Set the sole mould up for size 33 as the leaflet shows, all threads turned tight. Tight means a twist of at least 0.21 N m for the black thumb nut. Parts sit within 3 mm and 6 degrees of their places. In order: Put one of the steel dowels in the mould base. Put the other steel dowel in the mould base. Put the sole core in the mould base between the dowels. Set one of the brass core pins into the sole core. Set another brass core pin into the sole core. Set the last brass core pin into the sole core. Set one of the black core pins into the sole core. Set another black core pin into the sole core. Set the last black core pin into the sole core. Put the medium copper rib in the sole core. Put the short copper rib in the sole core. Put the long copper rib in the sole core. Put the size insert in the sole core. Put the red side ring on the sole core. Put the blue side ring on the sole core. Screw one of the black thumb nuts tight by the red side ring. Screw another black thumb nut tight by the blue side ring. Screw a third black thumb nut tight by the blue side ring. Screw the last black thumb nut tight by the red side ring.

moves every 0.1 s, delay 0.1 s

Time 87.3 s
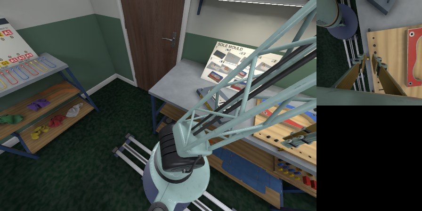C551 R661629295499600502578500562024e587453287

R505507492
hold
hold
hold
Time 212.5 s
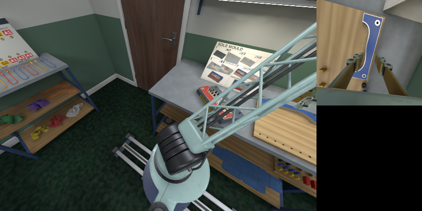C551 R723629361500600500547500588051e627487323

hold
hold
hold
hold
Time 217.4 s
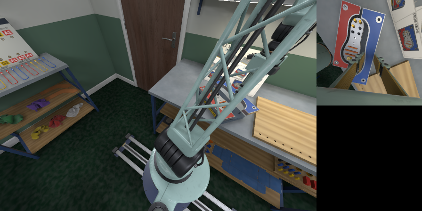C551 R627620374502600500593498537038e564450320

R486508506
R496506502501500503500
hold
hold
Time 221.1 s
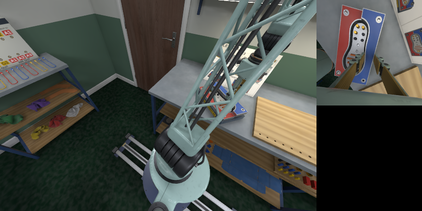C551 R623628376500600501593500536038e567452325

R500501500
R500502500
R500502500
R500502500
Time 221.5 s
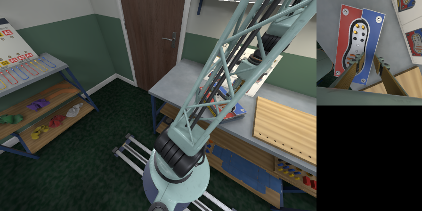C551 R623630376500600500593500536038e569453326

R500502500
R500502500
R500502500
R500502500
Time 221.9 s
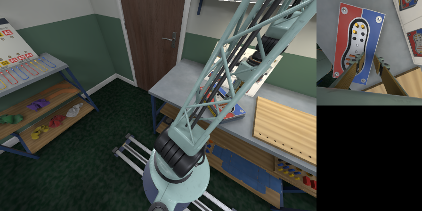C551 R623632376500600500593500536038e570454327

R500502501
hold
R500497500
hold
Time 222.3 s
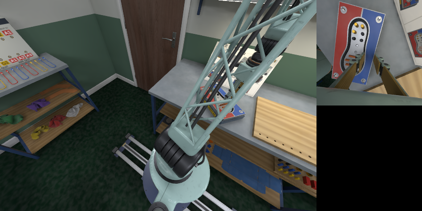C551 R623633376500600500593500536038e571454328

hold
hold
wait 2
R500500500500500500510
R500500500500500500506
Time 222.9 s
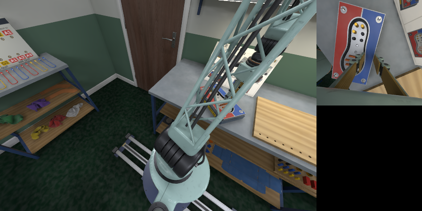C551 R623633376500600500593500536038e571454328

hold
hold
hold
hold
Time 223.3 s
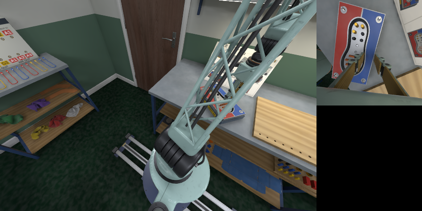C551 R623633376500600500593500536045e570454328

R500490500
R503481497
R513482485
R526490474500499500500
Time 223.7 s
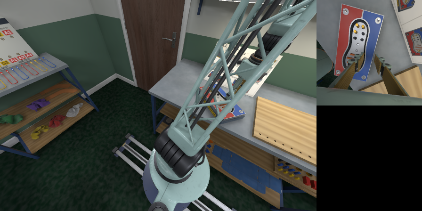C551 R626627373500600500593499536045e568452323

R533495466
R536499463499499500500
R537502462499499500500
R537502462499499499500
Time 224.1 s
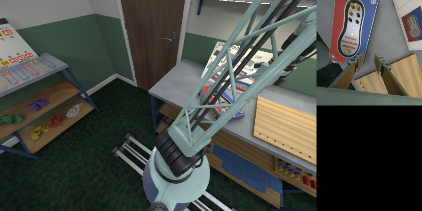C551 R641626358499600502593501538045e576453316

R536501462
R537501462498499499500
R537502462498498499500
R537502462
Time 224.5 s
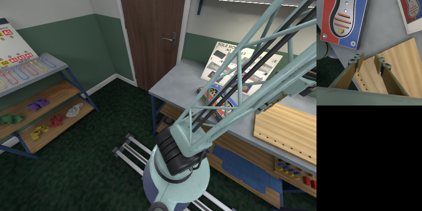C551 R657627342498600502592501539045e585455309

R537501462498499498500
R537502462498499498500
R537502462498499498500
R537501462498499498500
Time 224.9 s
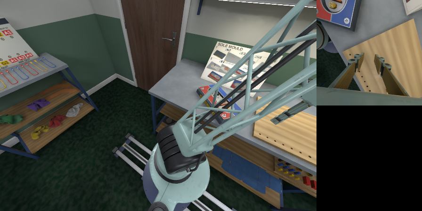C551 R673627325499600502591500541045e594458302

R537502462498499499500
R537502463498498499500
R537502462
R537502462498499498500
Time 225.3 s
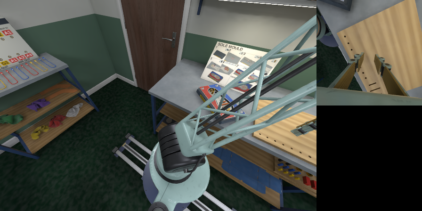C551 R689627309498600502590501543045e604463294

R537502463
R537502463499499498500
R537502462
R537502462498499498500
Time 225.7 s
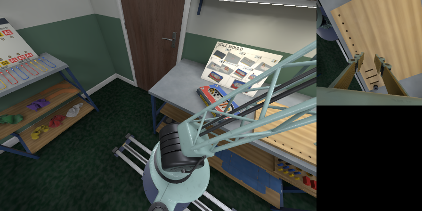C551 R705628293498600502590501544045e614469286

R537502463498498498500
R537502463
R537502462499499499500
R537502463499499499500
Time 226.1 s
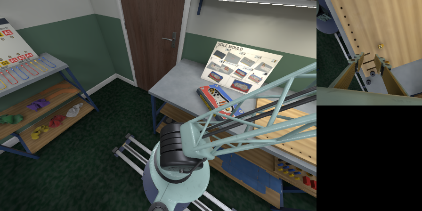C551 R721628277498600501589501546045e625477278

R536502463499499498500
R533502466499499498500
R523505476
R514509486
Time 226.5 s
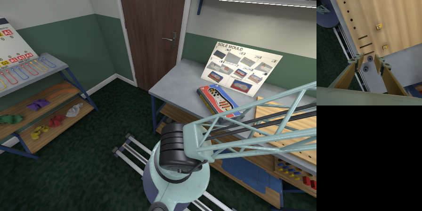C551 R735629263498600502588501547045e634486271

R506506495498499498500
R503502499
hold
hold
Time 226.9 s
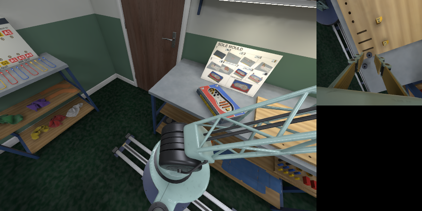C551 R736631261499600500588500548045e635487270

R500500501500500500503
hold
R500500500
hold
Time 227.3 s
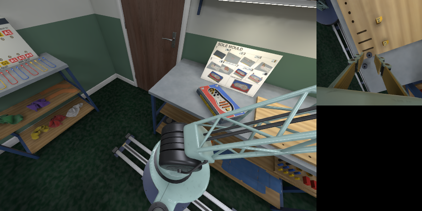C551 R736631261499600500588500548048e635487271

hold
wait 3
R500506500
R500512500
R501516500
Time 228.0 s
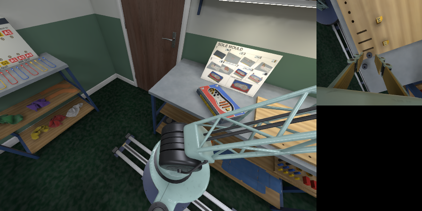C551 R736633261499600500588500548048e636488270

R500515501
R499514501
R499512500500500499500
hold
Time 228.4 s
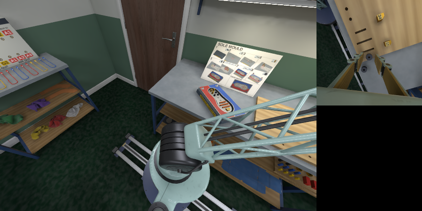C551 R736640261500600500588500548048e638491270

R500501500
R501499500
hold
R500500500500500500460
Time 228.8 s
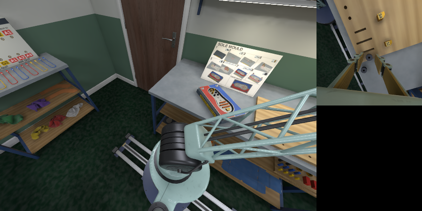C551 R736640261500600500588500548048e638491270

R500500500500500500460
R500500500500500500460
R500500500500500500460
R500500500500500500467
hold
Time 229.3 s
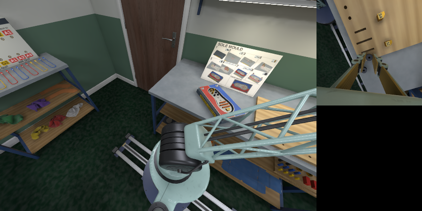C551 R736640261500600500588500548027e638491270

hold
hold
R498490501
R494481504500498500500
R478482513500493500500
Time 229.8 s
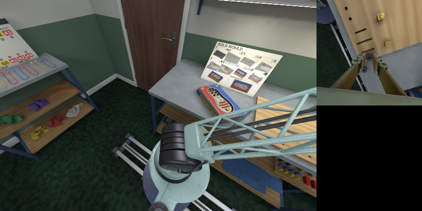C551 R735636262500600500587499549027e636488271

R463491522500489500500
R455494526499487500500
R454494527499486502500
R453495528500485503500
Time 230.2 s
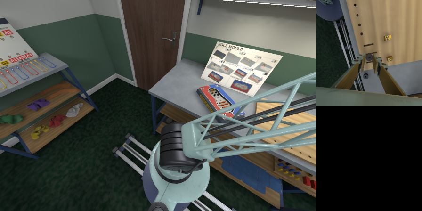C551 R717633273502600499576499565027e622475277

R453495527501485503500
R453495527501486502500
R453495527501486503500
R453495528501485503500
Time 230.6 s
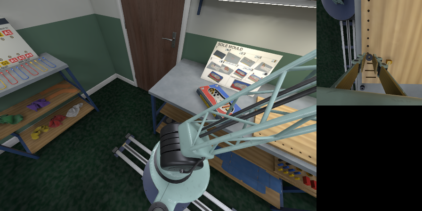C551 R696631284502600499560499580027e609465283

R454495528501485502500
R454496528501486502500
R453495527500486502500
R453495527500485503500
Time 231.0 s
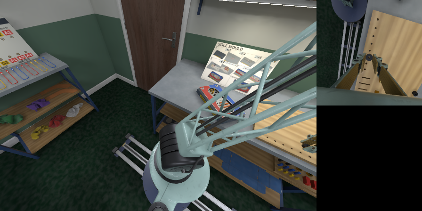C551 R676629296502600499541500591027e594457289

R453495528501485503500
R454496528501486503500
R454495528501486502500
R453495528501486502500
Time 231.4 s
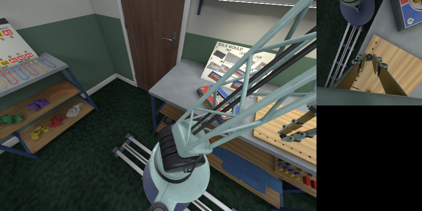C551 R655627308502600499520501598027e580451294

R453495528502486502500
R454496528502485503500
R454496527501485503500
R454496528501486502500
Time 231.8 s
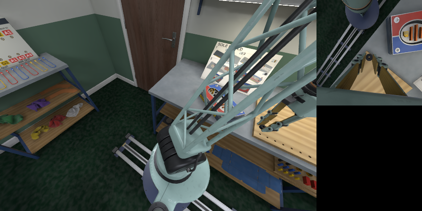C551 R635625320502600499497501600027e566446298

R453495528501486502500
R454495528502485503500
R454495528502485503500
R455495527502486503500
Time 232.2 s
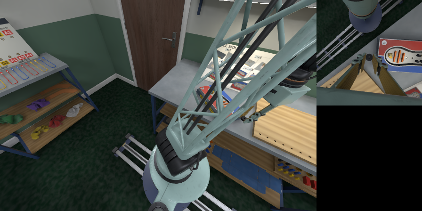C551 R614623332502600498475502597027e551443299

R458497525502487503500
R470504518502491503500
R484511511502496503500
R495509504
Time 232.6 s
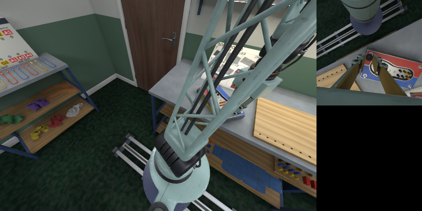C551 R601624340502600499462502593027e546442301

R500503501501500502500
hold
hold
hold
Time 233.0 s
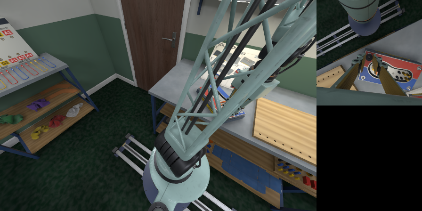C551 R601625340500600500462500593027e547443302

hold
hold
R500501500
R500503500
R500504500500499500500
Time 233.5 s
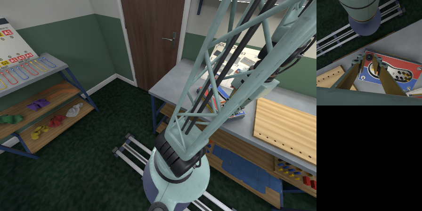C551 R601626340500600500462500593027e548443302

R500504501
R500505501
R500505500
R500505499
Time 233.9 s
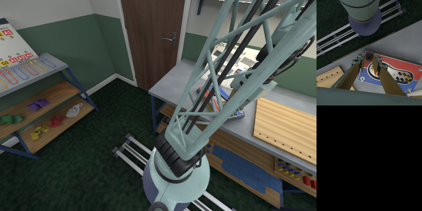C551 R601628340500600500461500592027e550443304

R500505500
R500505500
R500500500
hold
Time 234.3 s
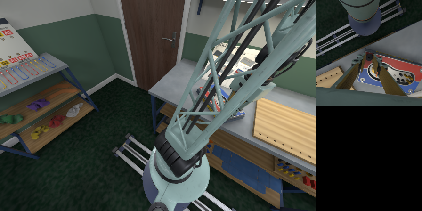C551 R601629340500600500461500592027e551444304

hold
hold
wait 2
R500500500500506500500
R500500500500512500500
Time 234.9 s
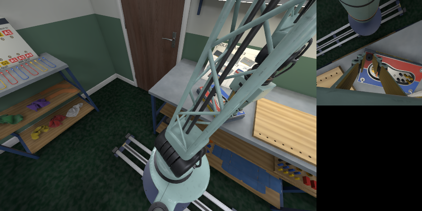C551 R601629340500600500465500594027e551444304

R500500500500518500500
R500500500500525500500
R500500500500532500500
R500500500500537500500
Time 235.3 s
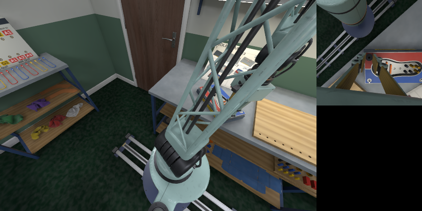C551 R601629340500600500501500600027e551444304

R500500500500539500500
R500500500500540500500
R500500500500540500500
R500500500500539500500
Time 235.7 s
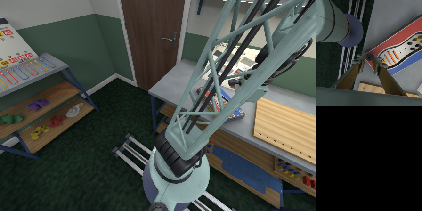C551 R601629340500600500558500581027e551444304

R500500500500540500500
R500500500500540500500
R500500500500539500500
R500500500500540500500
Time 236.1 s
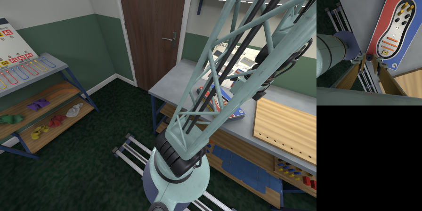C551 R601629340500600500594500534027e551444304

R500500500500540500500
R500500500500540500500
R500500500500540500500
R500500500500540500500
